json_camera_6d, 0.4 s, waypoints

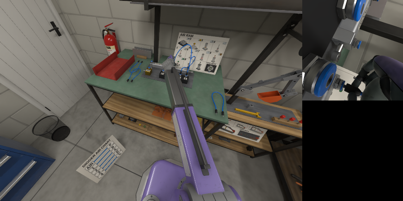R 223 -347 936, 80 -9 60, -49 -67 55, 0, tips 16 36 104, 19 58 104, 7 33 70, -8 28 64, -17 31 57. Base. Head 20 50. Camera 1394, 0 -64 -77
{"arm": {"position": [0.223, -0.347, 0.936], "rotation": [-0.352, 0.735, 0.579, -0.491, -0.672, 0.554], "gripper": 0.000, "thumb": [0.016, 0.036, 0.104], "index": [0.019, 0.058, 0.104], "middle": [0.007, 0.033, 0.070], "ring": [-0.008, 0.028, 0.064], "little": [-0.017, 0.031, 0.057]}, "base": [0.000, 0.000, 0.000], "head": [0.350, 0.874]}

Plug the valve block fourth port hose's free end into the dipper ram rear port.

{"arm": {"position": [0.224, -0.339, 0.944], "rotation": [-0.350, 0.738, 0.577, -0.489, -0.669, 0.559], "gripper": 0.000, "thumb": [0.020, 0.055, 0.091], "index": [0.023, 0.039, 0.089], "middle": [0.007, 0.032, 0.070], "ring": [-0.008, 0.028, 0.063], "little": [-0.016, 0.031, 0.057]}, "base": [0.000, 0.000, 0.000], "head": [0.350, 0.873]}
